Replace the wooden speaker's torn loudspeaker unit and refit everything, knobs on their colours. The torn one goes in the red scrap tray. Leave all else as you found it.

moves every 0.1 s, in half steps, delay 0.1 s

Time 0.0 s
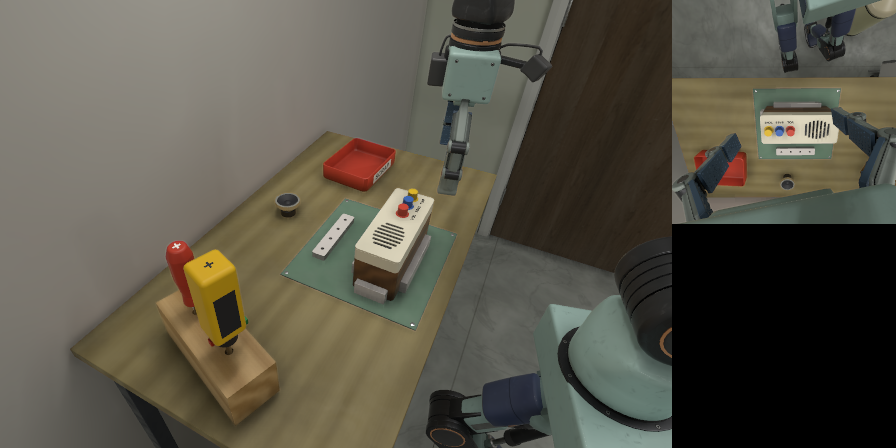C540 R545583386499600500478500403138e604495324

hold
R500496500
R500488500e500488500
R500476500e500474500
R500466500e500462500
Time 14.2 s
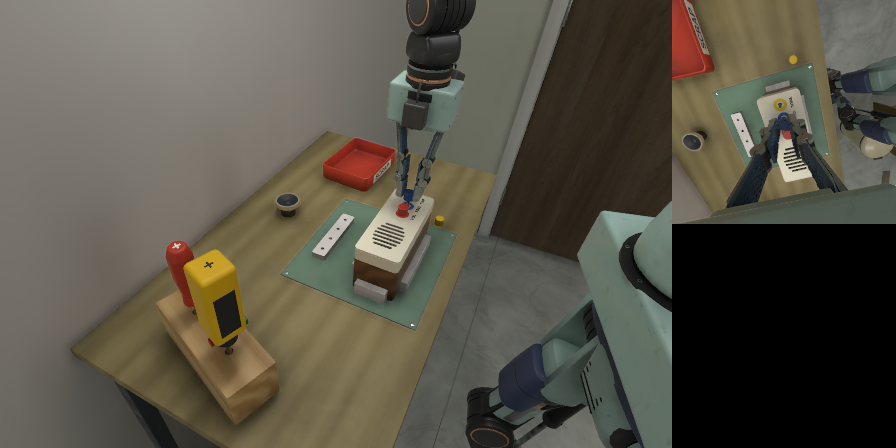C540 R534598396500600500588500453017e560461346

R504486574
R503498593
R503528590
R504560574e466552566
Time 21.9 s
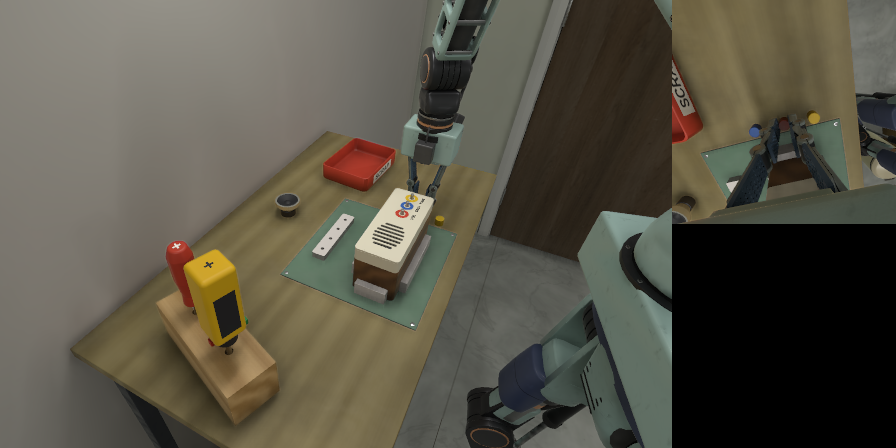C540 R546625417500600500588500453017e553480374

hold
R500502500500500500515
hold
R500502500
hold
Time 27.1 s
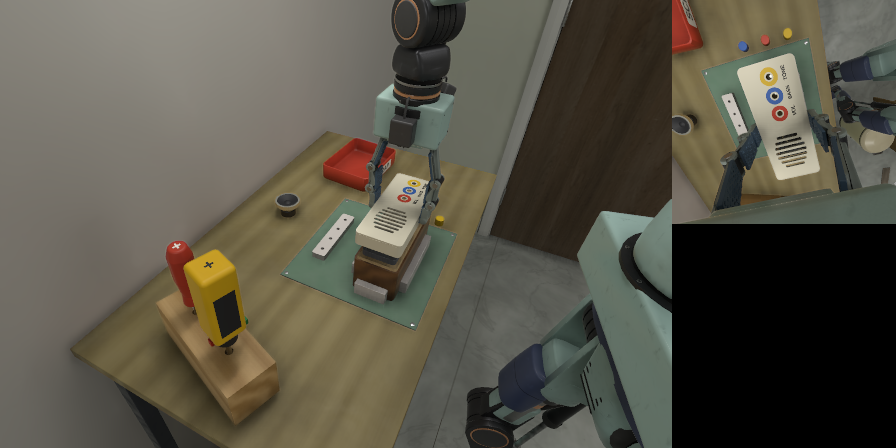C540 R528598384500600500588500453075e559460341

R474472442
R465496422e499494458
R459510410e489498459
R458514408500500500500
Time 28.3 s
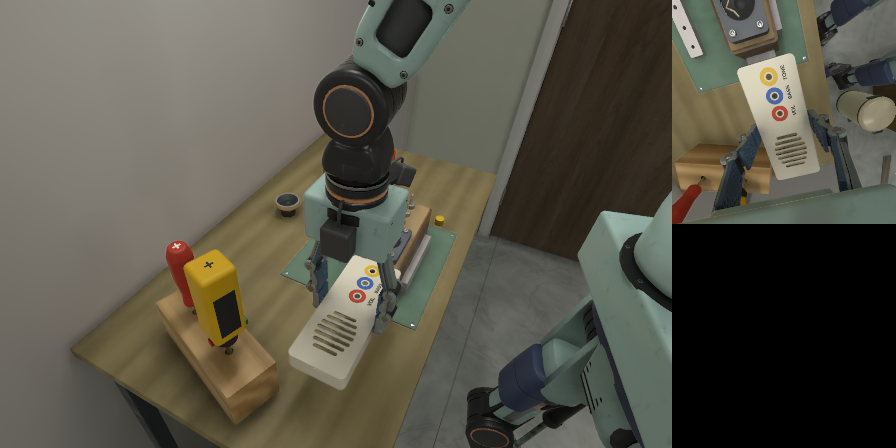C540 R505609333501600500588500453075e547464317

R494580484
R496564495
R500544500
R502526501
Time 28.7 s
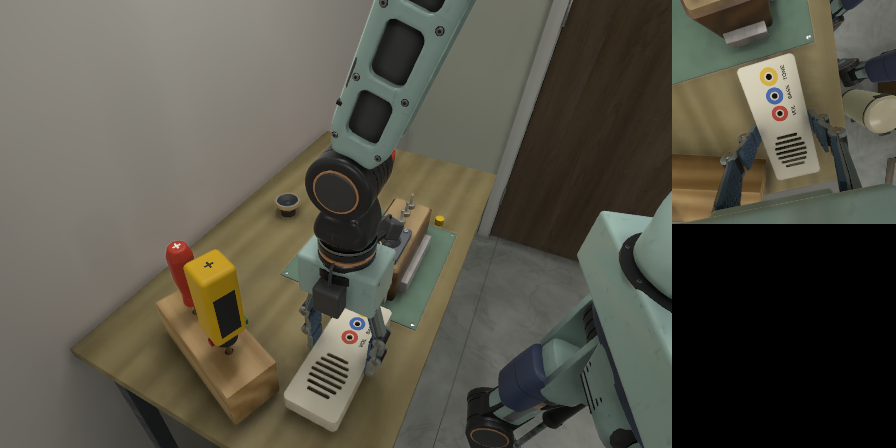C540 R504623331500600500588500453075e537471319

R502510501
hold
R500502500
hold
R500502500500500500517
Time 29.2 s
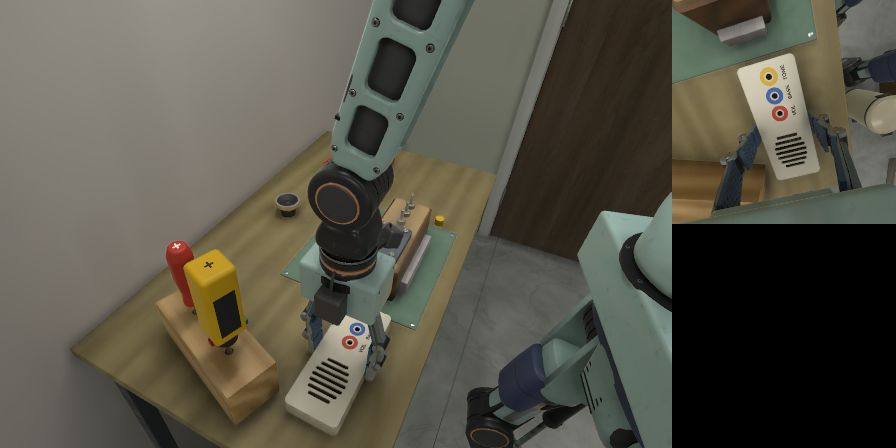C540 R505625331500600500588500453075e534473320

hold
hold
hold
hold
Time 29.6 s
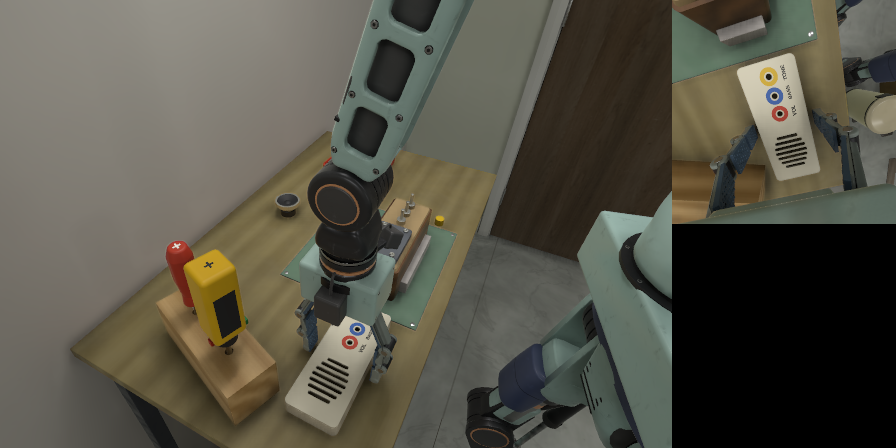C540 R505625331500600500588500453093e534474321

hold
R500482500
R500464500
R500456500500510500500e531474475
R500460500501522498474e529478471
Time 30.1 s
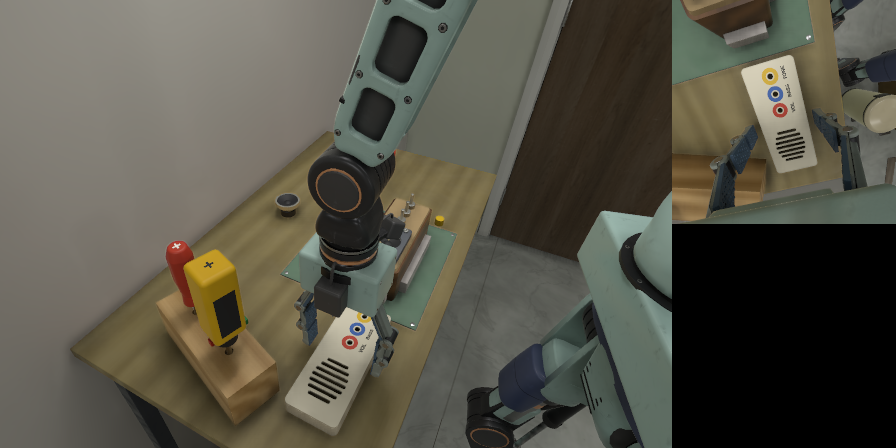C540 R505620331500600500588500452093e537471320

R498460499501526498500e530478477
R497458501500528500500
R497454501500532500500
R497450501501534498500
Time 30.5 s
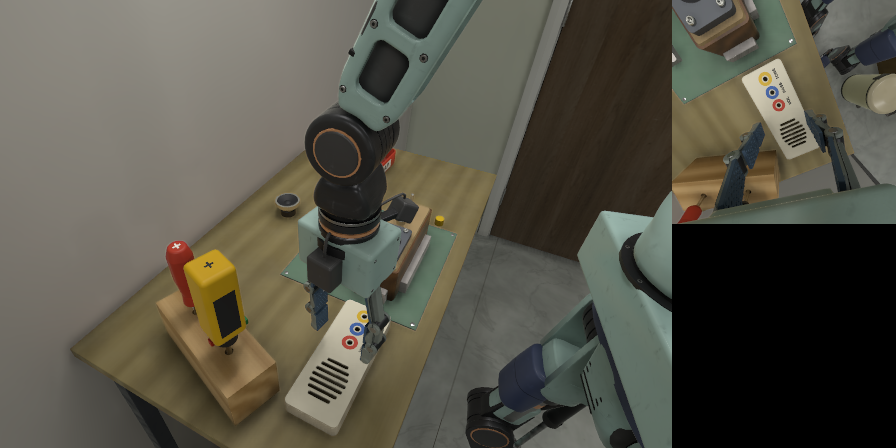C540 R504611331500600499576500435067e544466315

R496448499501536498500
R496450499500536500500
R494450501502536501500
R494450501503536499500
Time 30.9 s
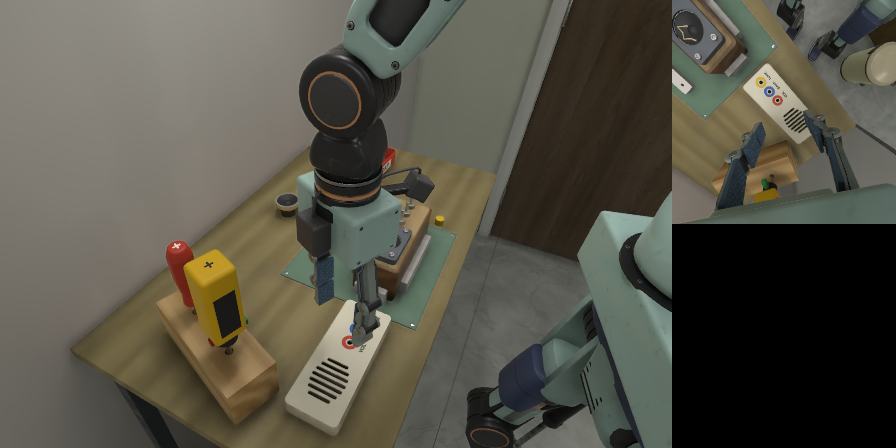C540 R504599331500600500556500417067e553461311

R491450499501536498500
R489450498500534500500
R487450498500536500500
R488452497500536500500
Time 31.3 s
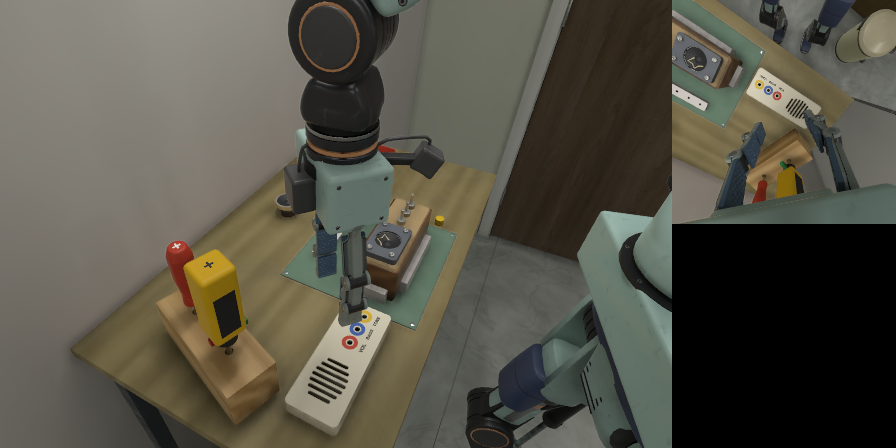C540 R502588330500600500532500405067e560457310

R485450497500536500500
R482452498500534500500
R478454497500534500500
R474456495501536498500e503502488
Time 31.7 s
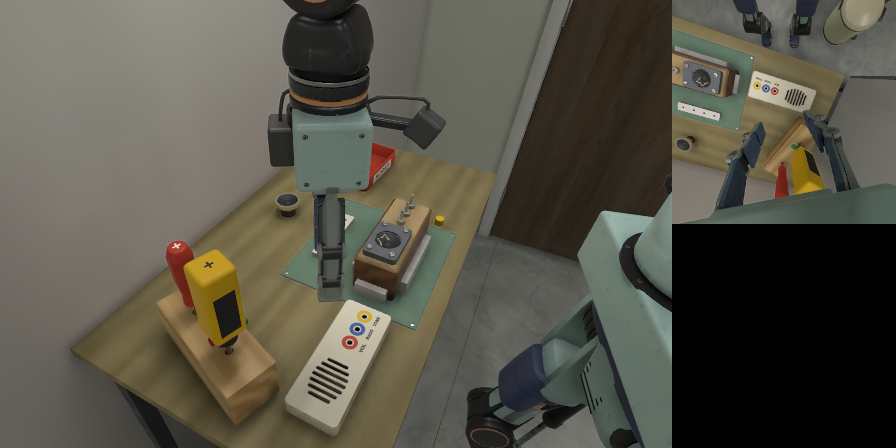C540 R498577330500600500505500400067e566455310

R470458495501536498500e497504483
R466464494500536500500
R458472494500536500500
R455480492500534500500
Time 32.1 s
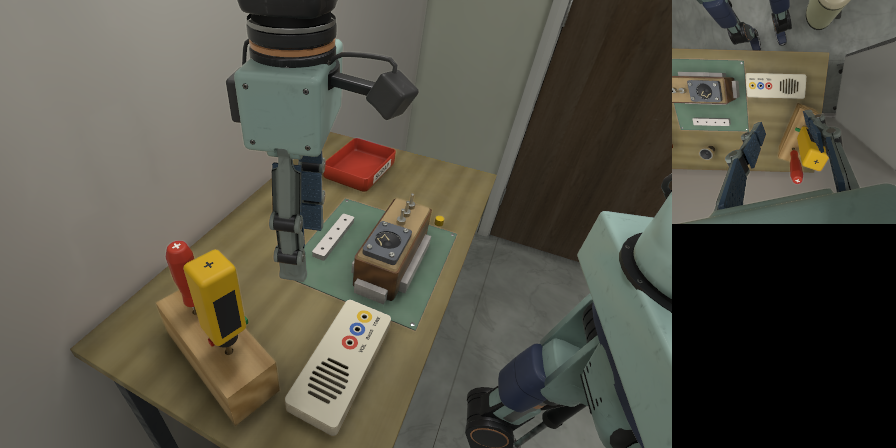C540 R490568328500600500474500403067e564456306

R451486491500534500500
R451490491500536500500
R449494493500536500500
R448496492501536503500
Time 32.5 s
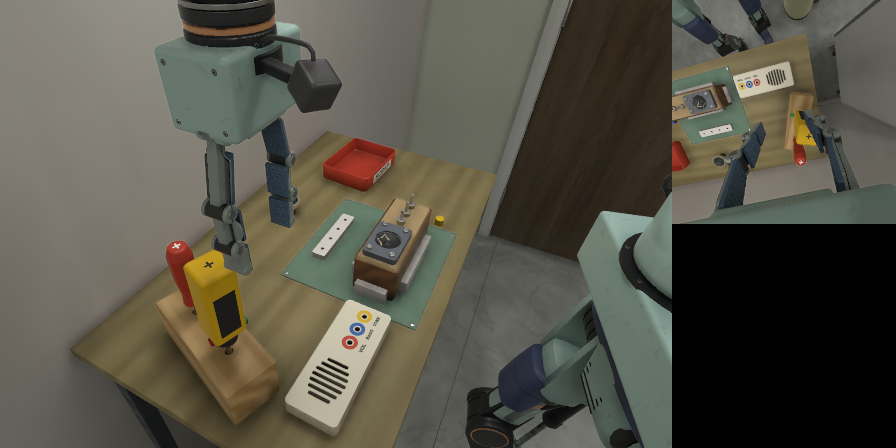C540 R481565327501600500452500412067e558460303

R449500490501536503500
R453504491500534500500
R464510496500526500500
R481514497499518502500
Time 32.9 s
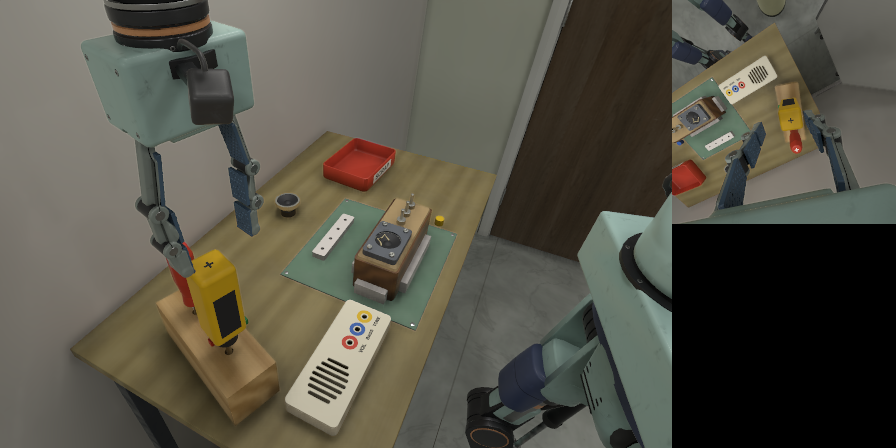C540 R470566325501600500431501428067e549466299

R494508498
R497502501
R499502502502500501500
hold
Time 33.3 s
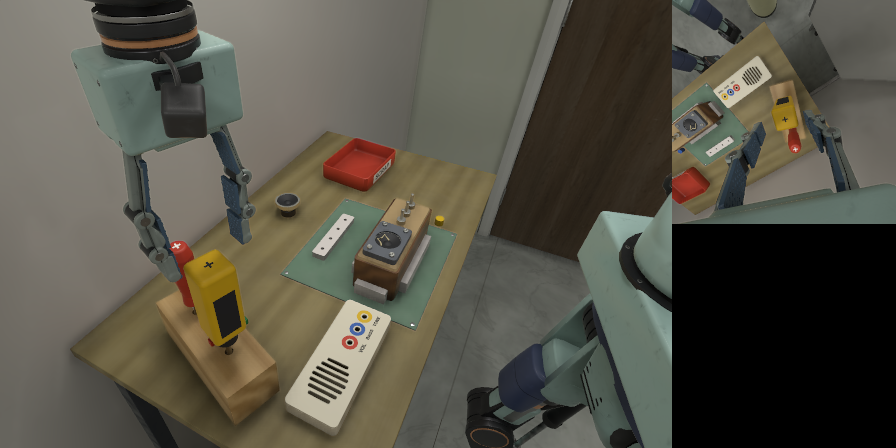C540 R468567325500600500427500432067e546468298

R501500498500500500500
R501502498
R499516497499502502500e497506491
R501538496
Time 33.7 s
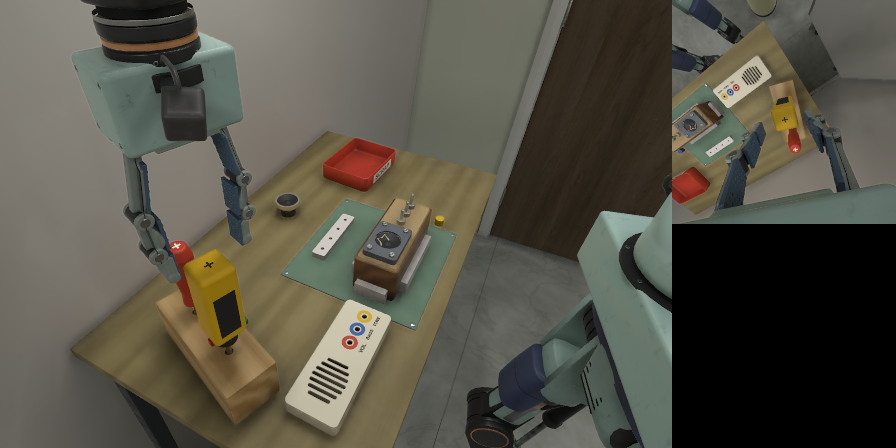C540 R469568324500600500427500432067e546468298

R501564496499502502500
R498582499
R498592499
R498588499
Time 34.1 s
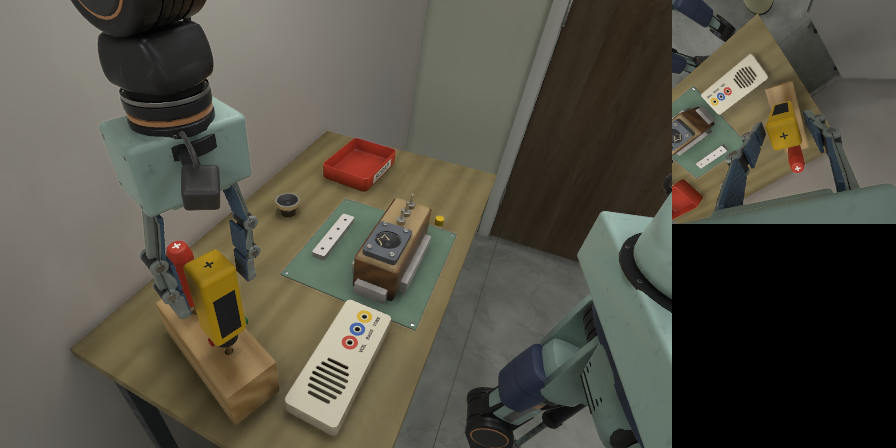C540 R468586324499600499426499433067e540473295

R501568498
R502546501
R500522500
hold
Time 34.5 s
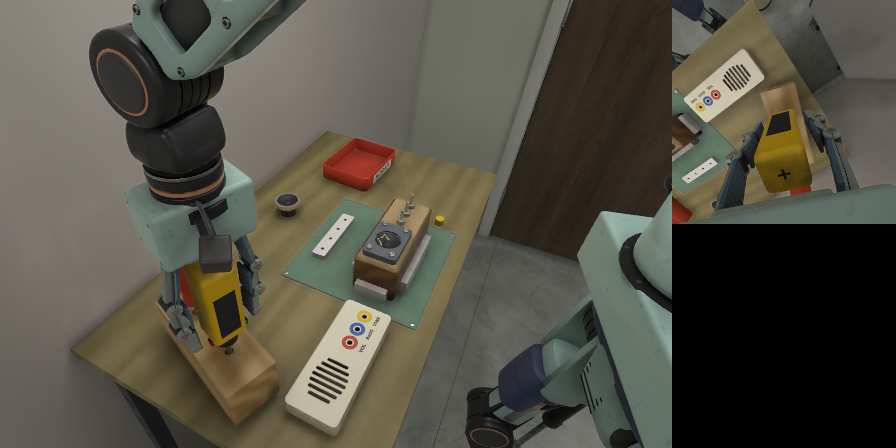C540 R468596324499600499426499433067e536477295

hold
R500498500500500500462
hold
R500500500
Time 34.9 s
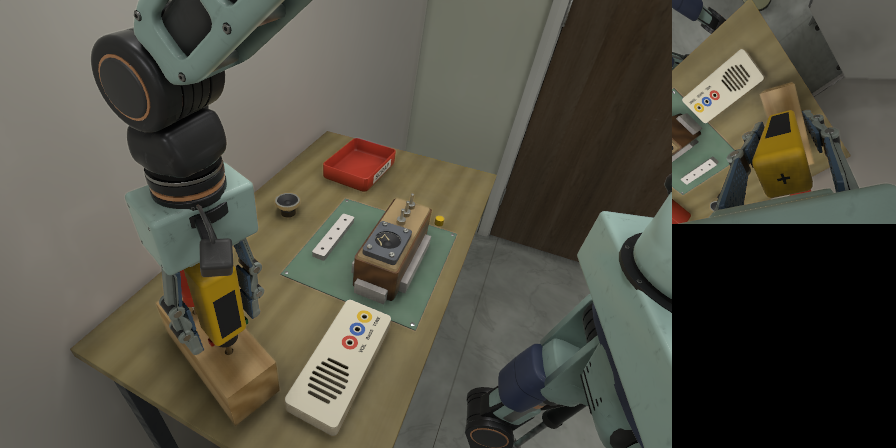C540 R468596323499600499426499433059e536477295

hold
hold
hold
hold
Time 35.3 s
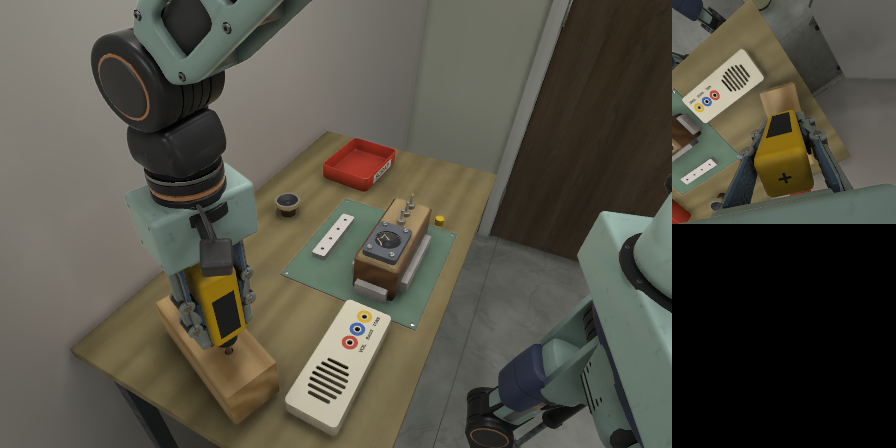C540 R468596323499600499426499433041e536477295

hold
R500478500
R500454500
R500426500e530474498
R500410500500498500500e534470499
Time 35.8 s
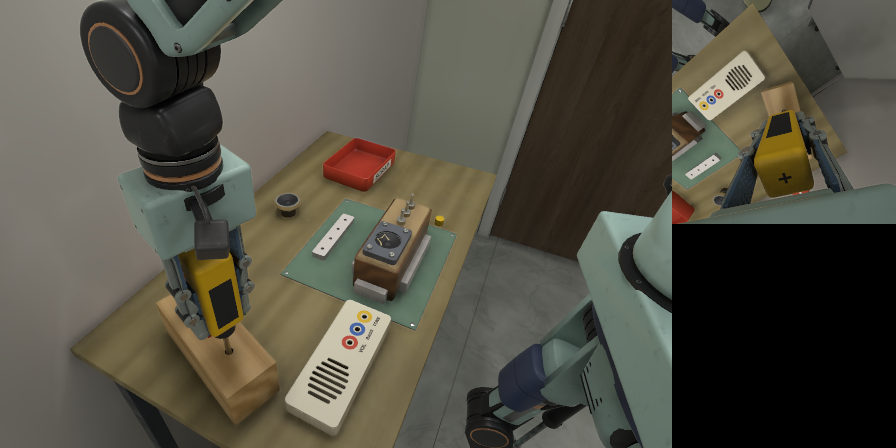C540 R468590323499600499426499433041e538475295

R500416500500486500500
R502434504500474500500
R506446509500468500500
R511450512500466500500
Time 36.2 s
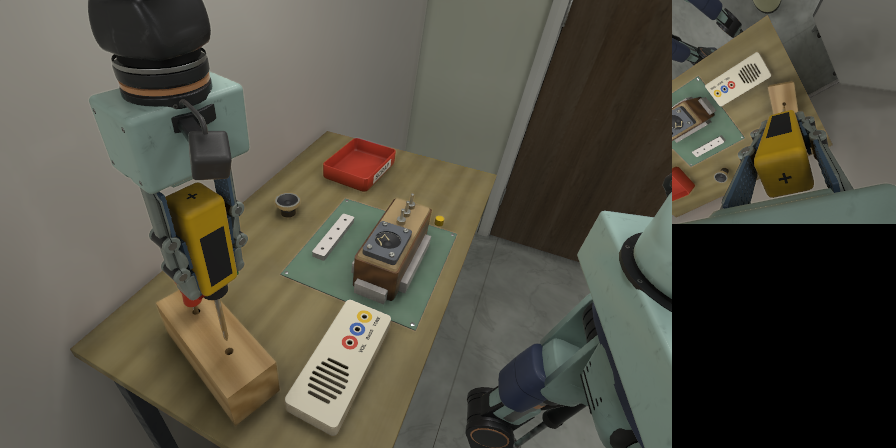C540 R469572324498600499438498421041e546467298

R519456518501466498500
R526462527501464498500
R531472530500464500500
R535480535500466500500
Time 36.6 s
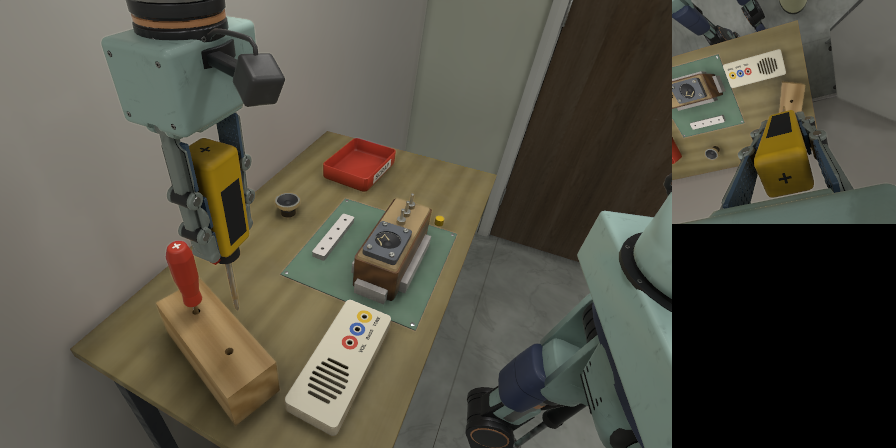C540 R473564329499600500458499409041e551463302

R538488537498466499500
R539494535499466497500
R540498538501464498500
R538498537500464500500
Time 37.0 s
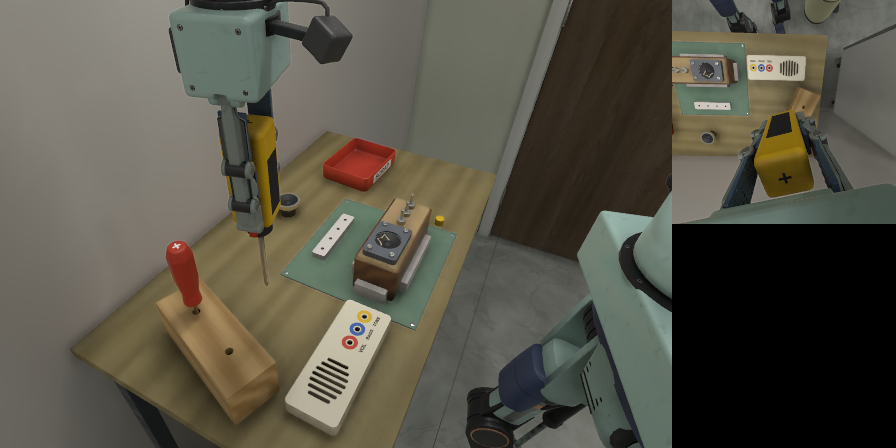C540 R482562337499600499483499401041e557459308

R538498540500464500500
R540498538501466498500
R537496534501466498500
R536496536500464500500
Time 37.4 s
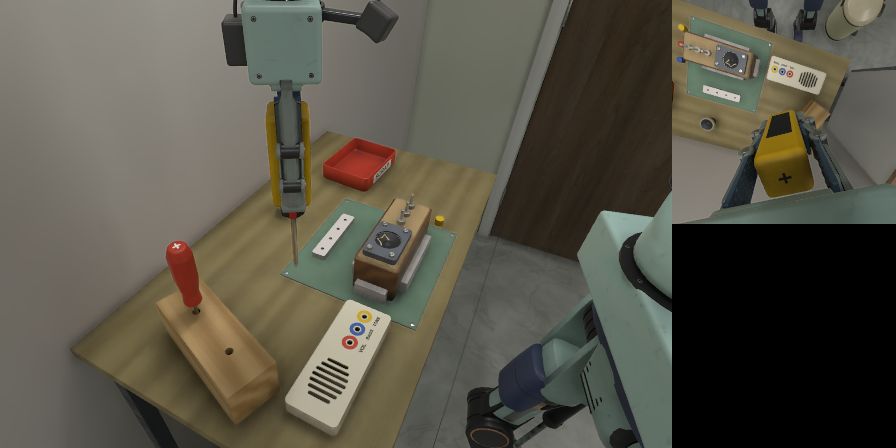C540 R490562345500600499510499401041e563456314

R540498538500464500500
R538498540500466500500
R538498537500466500500
R538498537501464498500
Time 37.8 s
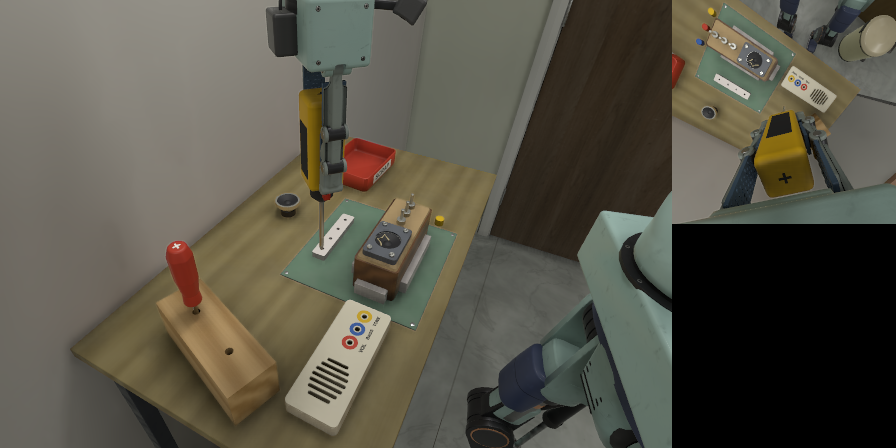C540 R498562353499600499537499407041e568453318

R540496538501464498500
R540498538500464500500
R540502538500464500500
R538506537501466498500
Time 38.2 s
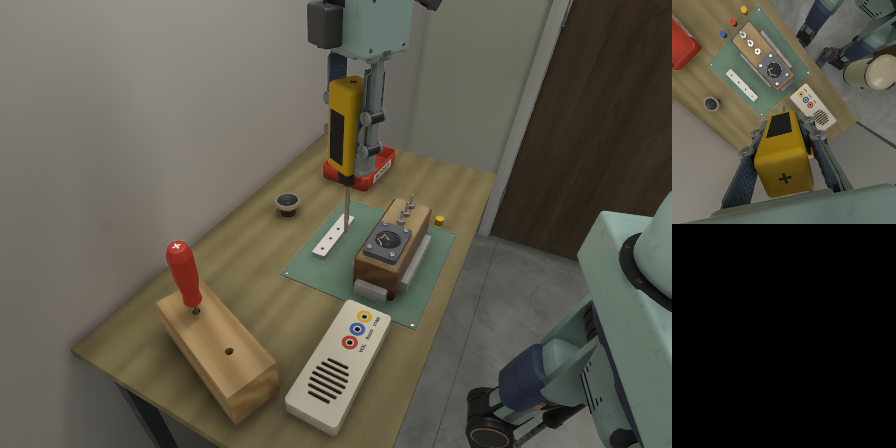C540 R507562362499600499561500421041e574452322

R533514534501466498500
R532524531500464500500
R525534524500466500500
R518540517500468500500
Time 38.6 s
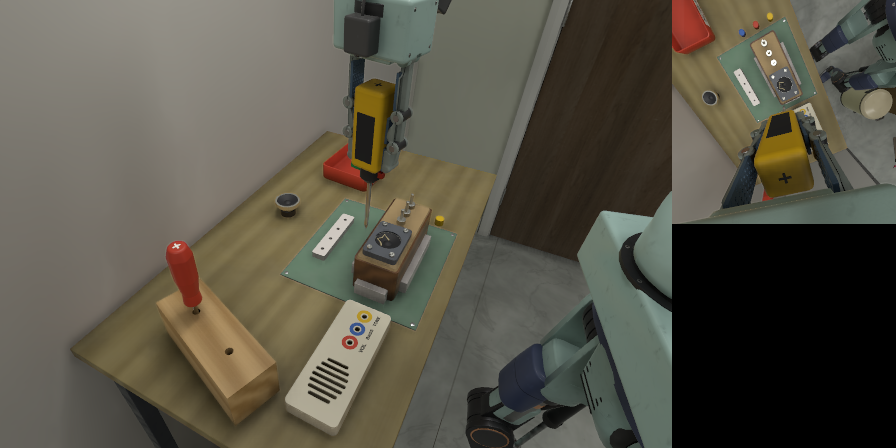C540 R515567370500600499581500442041e574452324

R507536507503476499500e476506496
R503528502503484499500
R500514500500492500500
hold
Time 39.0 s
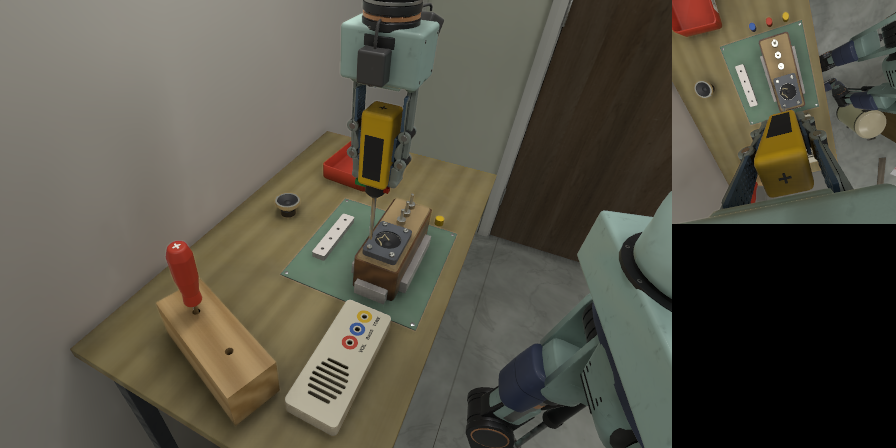C540 R516574371500600500588500453041e570453324

hold
hold
R499504497
R499510494
R501516496
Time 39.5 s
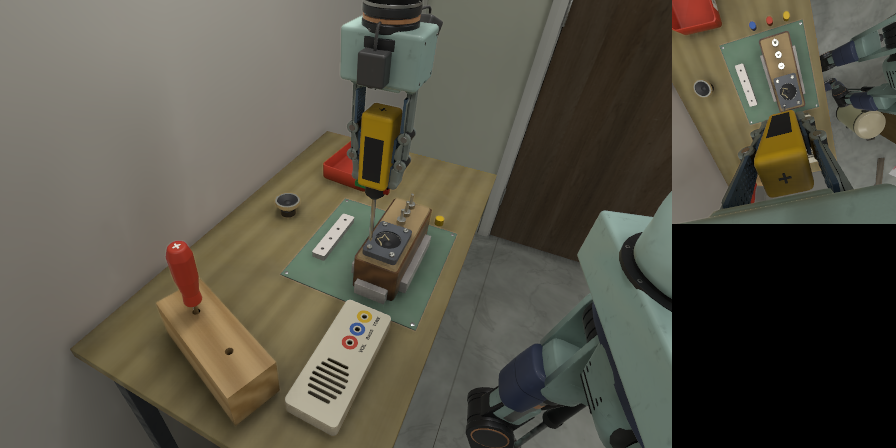C540 R516574371500600500588500453041e570453324

R501518498
hold
R500504500
hold
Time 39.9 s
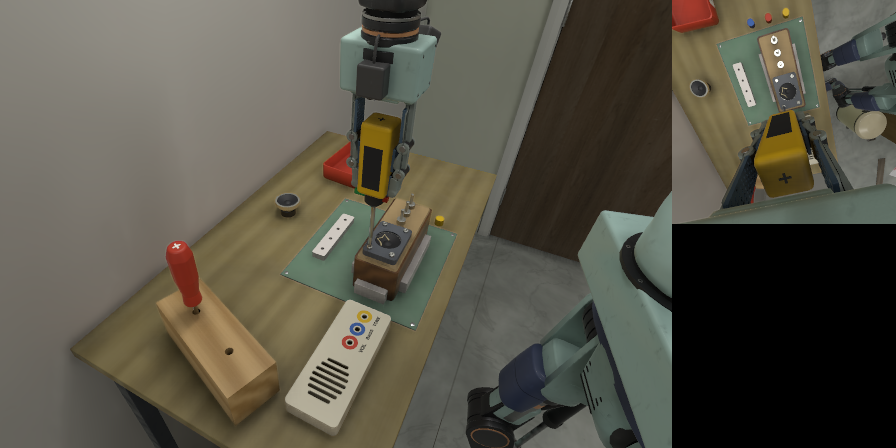C540 R516577370500600500588500453041e568454324

hold
R500508500
R500510500
hold
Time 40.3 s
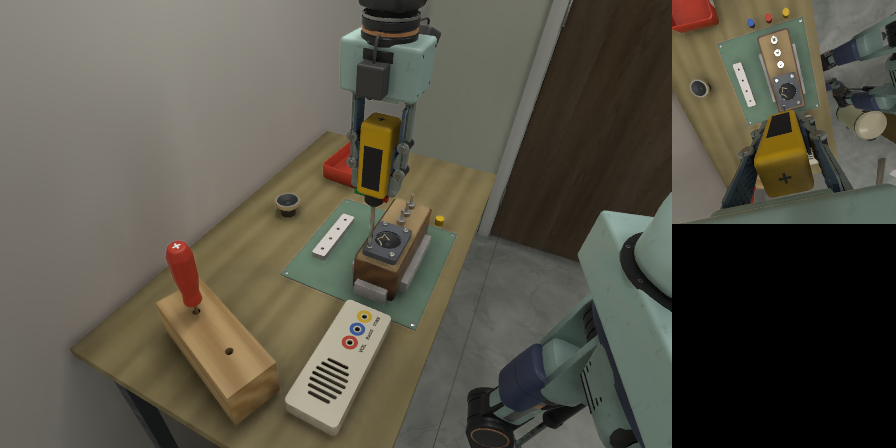C540 R516577370500600500588500453041e568454324

hold
hold
hold
hold
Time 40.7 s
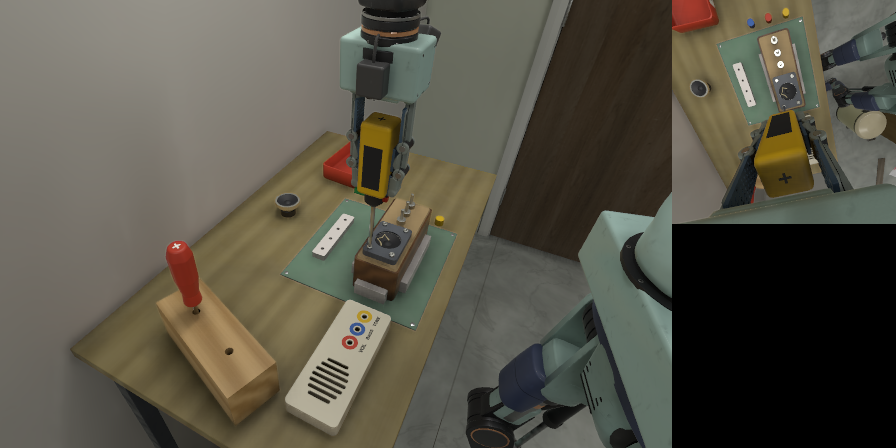C540 R516577370500600500588500453041e567454324

hold
hold
hold
hold
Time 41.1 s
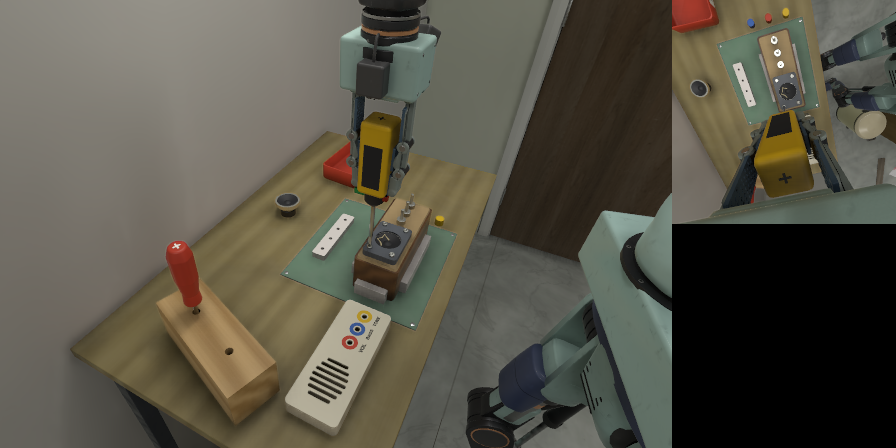C540 R516576370500600500588500453041e568454324

hold
R501512498
hold
R500512500
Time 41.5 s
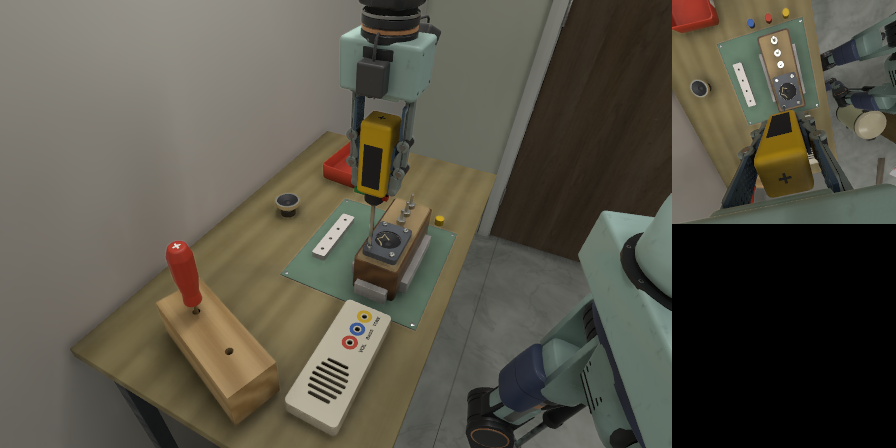C540 R516576370500600500588500453041e568454324

R500512500
hold
hold
hold
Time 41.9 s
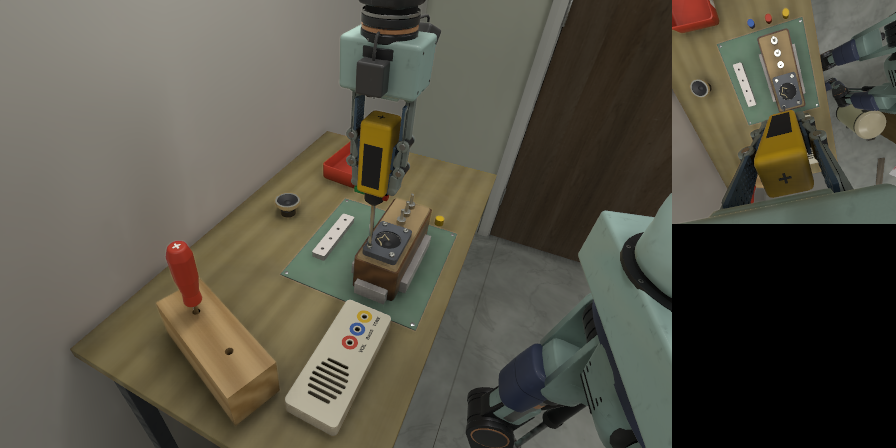C540 R516576370500600500588500453041e568454324

hold
hold
hold
hold
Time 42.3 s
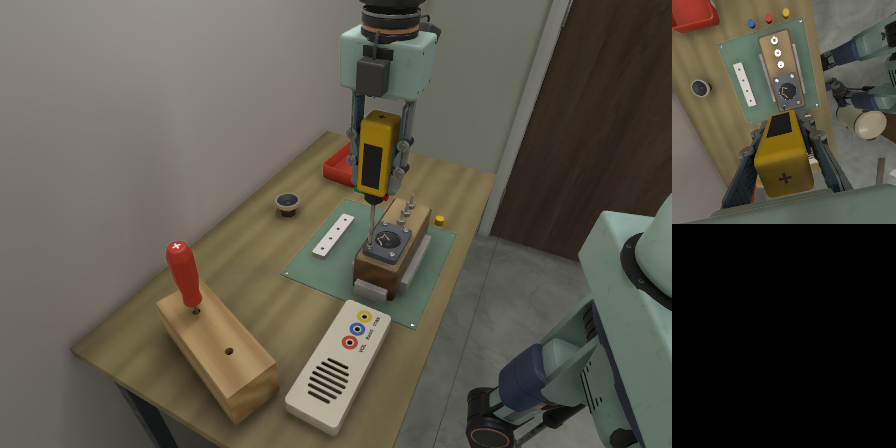C540 R516576370500600500588500453041e568454324

hold
R501498498
R504484498
R515478491
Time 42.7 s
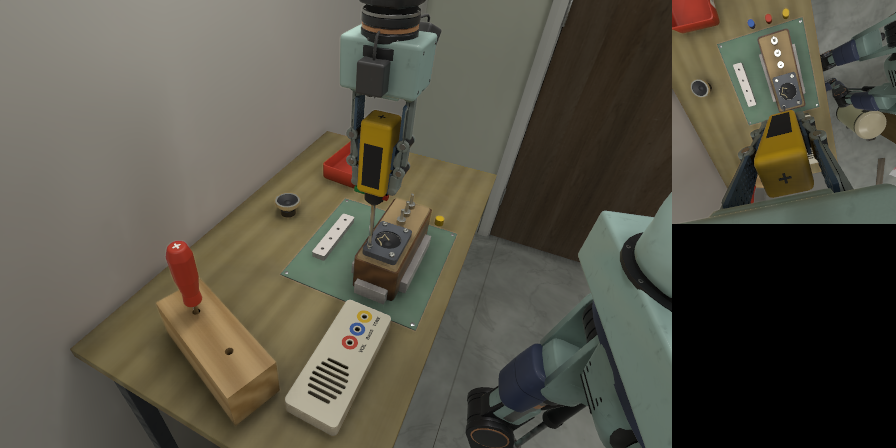C540 R516576370500600500588500453041e569453324

R530482484
R537492481
R535500483500500500500
R522510488
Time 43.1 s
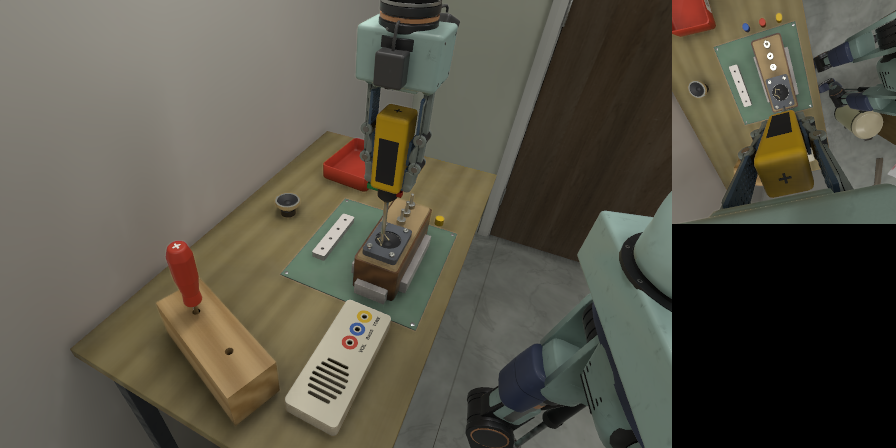C540 R521573367500600500588500453041e577451324

R509516494
R500518500
R502518501
R502512501
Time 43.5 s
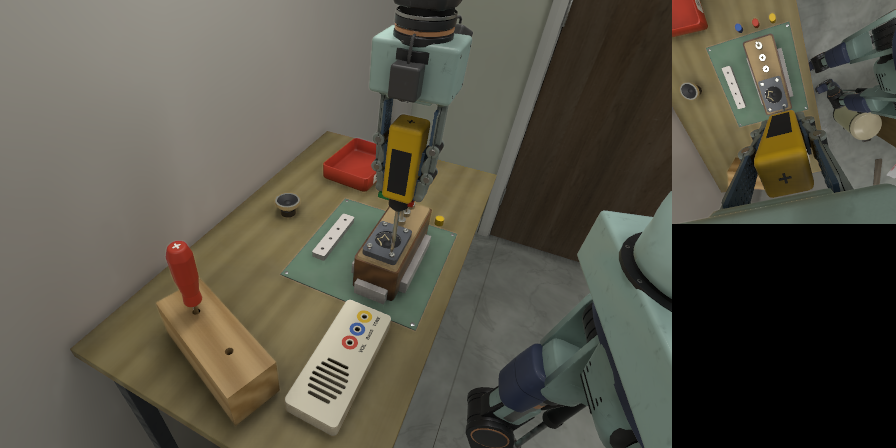C540 R524576366500600500588500453041e578451324

R500506500
hold
hold
R500508500
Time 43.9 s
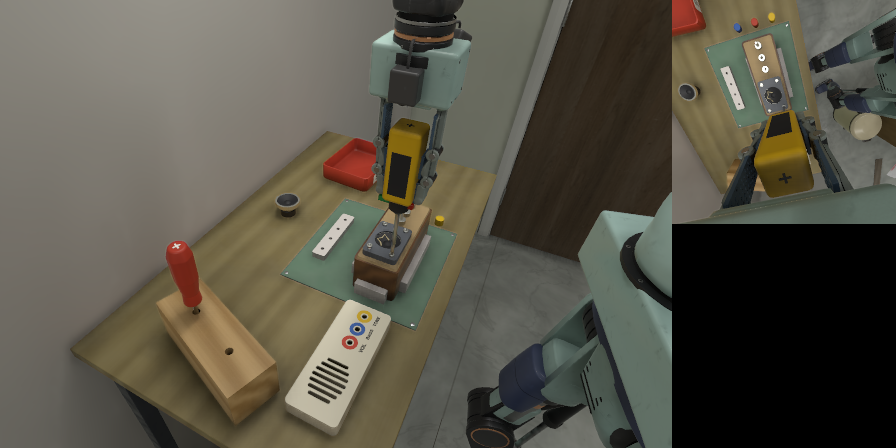C540 R524577366500600500588500453041e577451324

R500510500
R500512500
hold
R500512500
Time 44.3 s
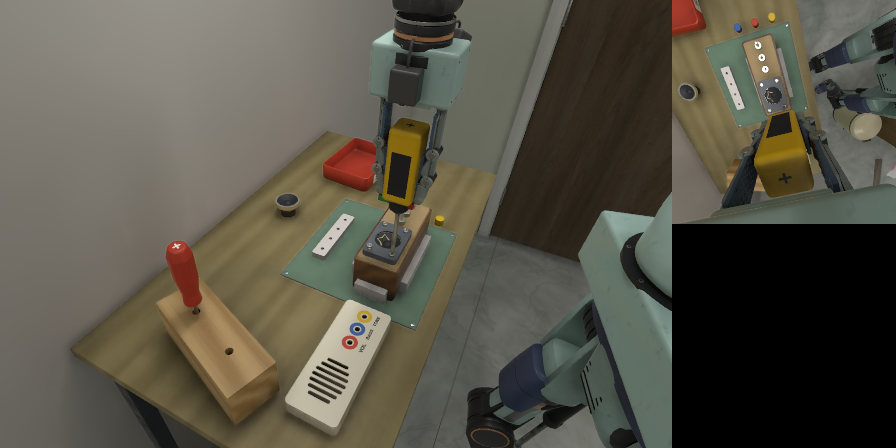C540 R524577366500600500588500453041e577451324

hold
R500512500
hold
R500512500
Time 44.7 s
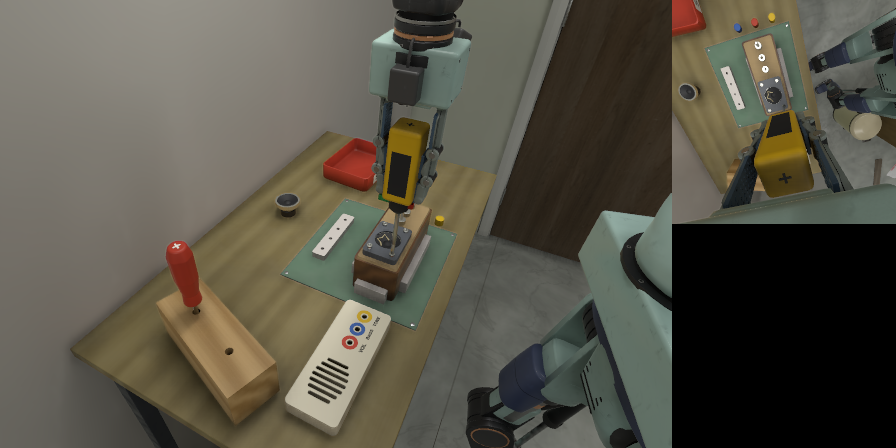C540 R524576366500600500588500453041e577451324

hold
R500512500
hold
hold
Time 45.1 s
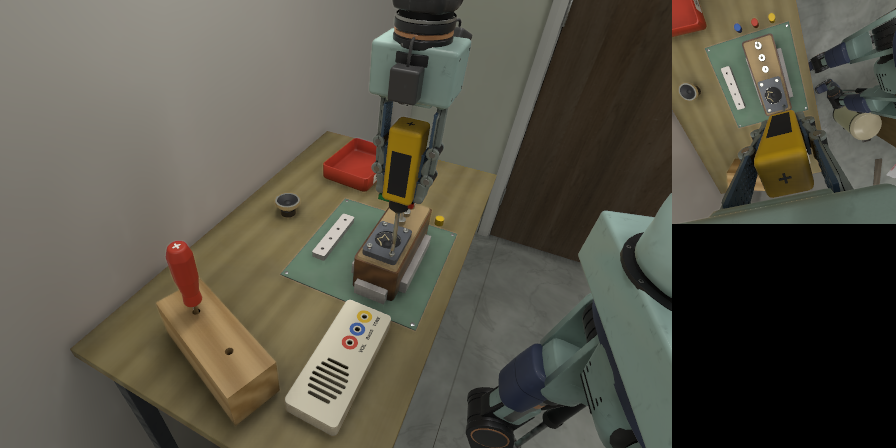C540 R524576366500600500588500453041e578451324

hold
R500512500
hold
hold
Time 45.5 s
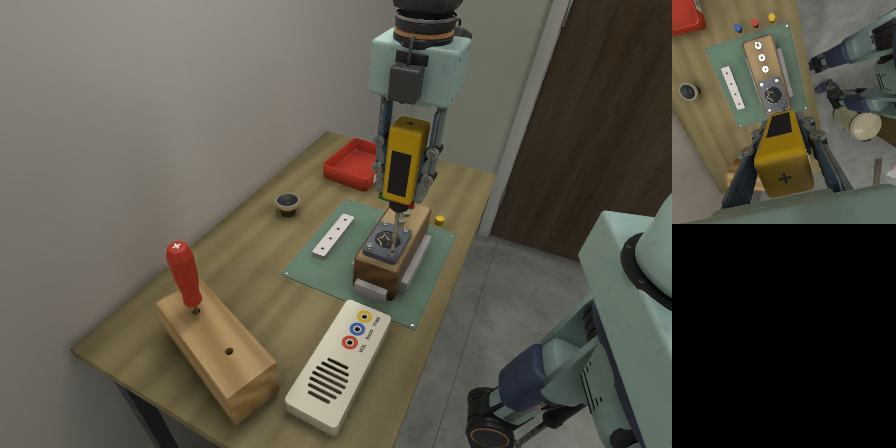C540 R524576366500600500588500453041e578451324

hold
hold
R500512500
hold
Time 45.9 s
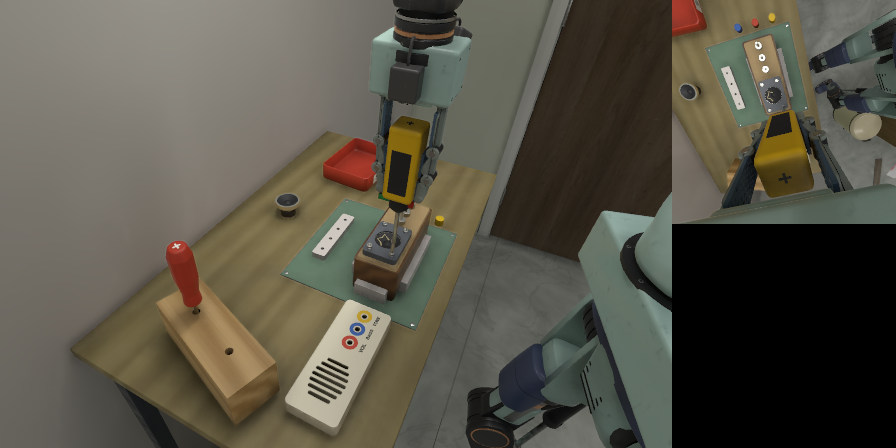C540 R524576366500600500588500453041e578451324

hold
hold
hold
hold
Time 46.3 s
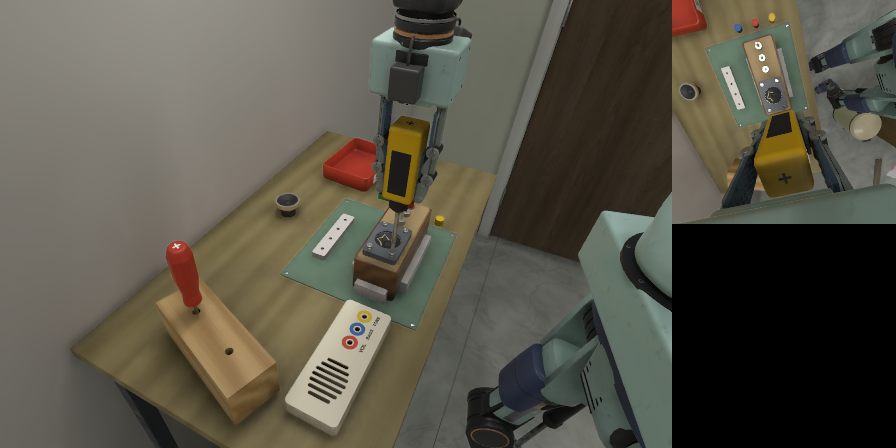C540 R524576366500600500588500453041e578451324

hold
hold
R500510500
R500498500
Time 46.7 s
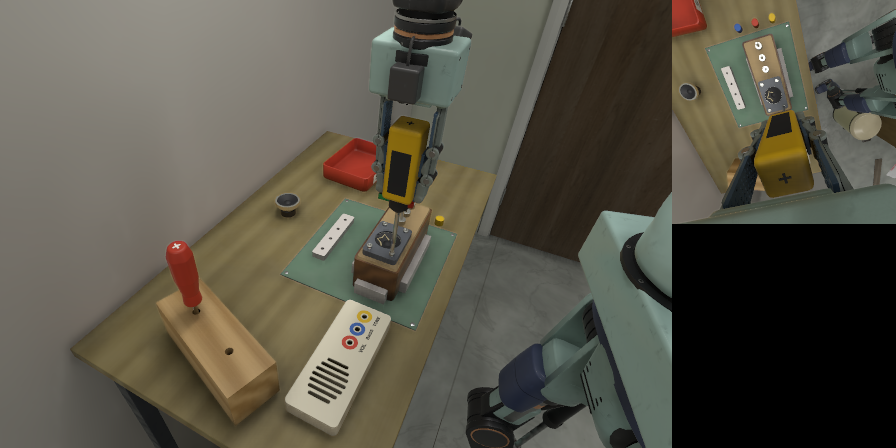C540 R524576366500600500588500453041e578451324

R502484504
R516480527
R530484553
R534494565
